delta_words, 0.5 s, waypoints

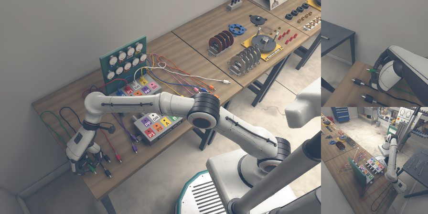R -245 1021 385, 21 94 -28, -76 -3 -64, 2, tips 25 49 155, 26 80 157, 9 64 89, -14 60 80, -31 59 72. Base. Camera 1059, 4 82 57, 100 -5 0

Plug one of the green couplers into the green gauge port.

R right 60 up 80 away 60 tipaway 10 ccw 8 tipleft 19 close 2t503523488i504479487m500501499r499502499l501500500 B500500500
